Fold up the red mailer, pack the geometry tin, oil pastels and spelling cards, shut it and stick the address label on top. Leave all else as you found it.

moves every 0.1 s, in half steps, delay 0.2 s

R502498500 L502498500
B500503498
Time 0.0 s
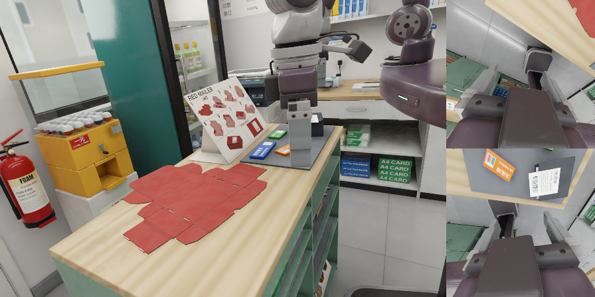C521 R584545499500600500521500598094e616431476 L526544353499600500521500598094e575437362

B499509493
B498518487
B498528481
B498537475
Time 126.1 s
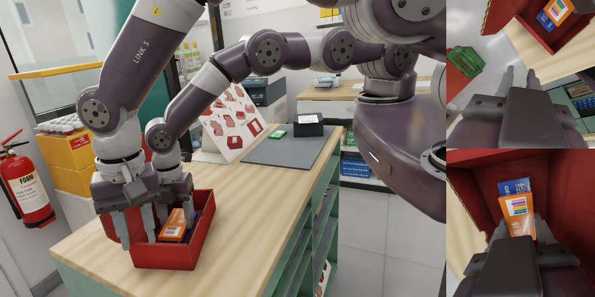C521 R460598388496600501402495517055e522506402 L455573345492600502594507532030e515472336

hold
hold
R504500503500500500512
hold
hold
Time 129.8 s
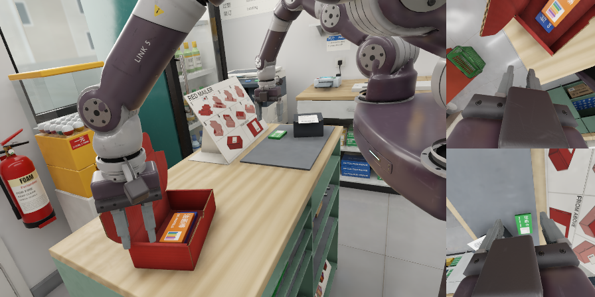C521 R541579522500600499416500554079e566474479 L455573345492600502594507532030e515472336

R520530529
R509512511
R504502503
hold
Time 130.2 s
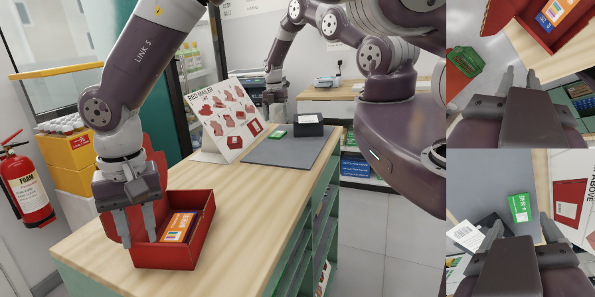C521 R549585535499600499418500557079e570483487 L455573345492600502594507532030e515472336

R502498498
hold
hold
hold
hold
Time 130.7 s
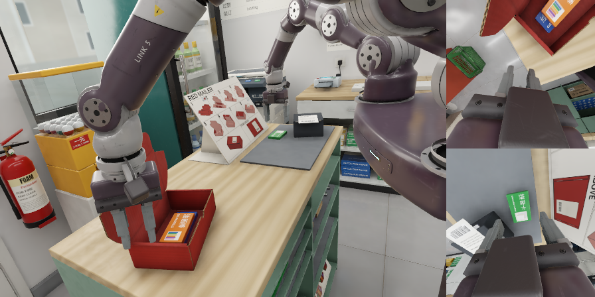C521 R549586535499600500418500557079e570483488 L455573345492600502594507532030e515472336

R501496496
hold
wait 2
R500534498500502500494
R499568496500502500493
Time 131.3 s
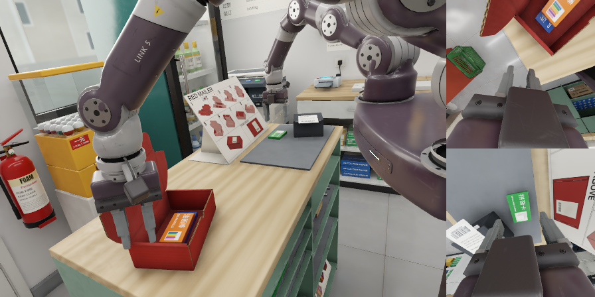C521 R549586535499600500418500557079e570483488 L455573345492600502594507532030e515472336

R498574498
R500558498502500500500
R503536496
R503514496
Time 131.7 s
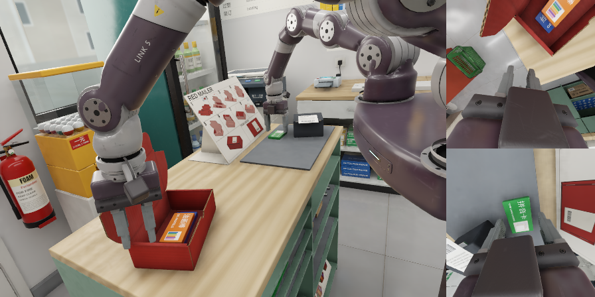C521 R548599535500600499418500557072e569491490 L455573345492600502594507532030e515472336

hold
hold
R500498500
hold
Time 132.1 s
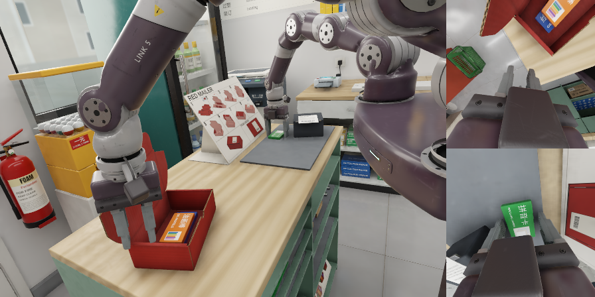C521 R549602535500600500418500557072e568495491 L455573345492600502594507532030e515472336

R502498498500500500460
R503496496500500500460
R503496496500500500460
R500498498500500500490
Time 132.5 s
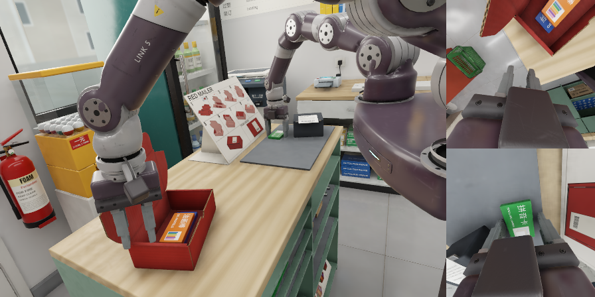C521 R549603535500600500418500557056e568495492 L455573345492600502594507532030e515472336

R500492498500500500490
R501460496502500500490
R499426492
R492406481
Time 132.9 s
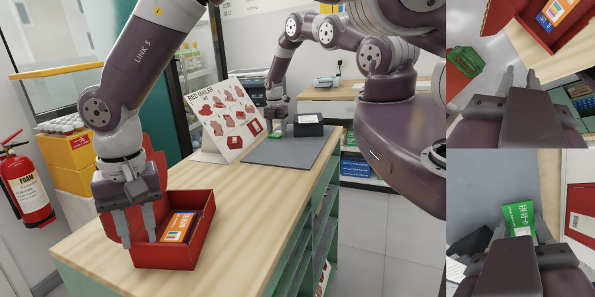C521 R549601535500600500418500557054e568495491 L455573345492600502594507532030e515472336

R482404465498498500500
R462434434498494500500
R446470406498492500500
R436490391498492502500
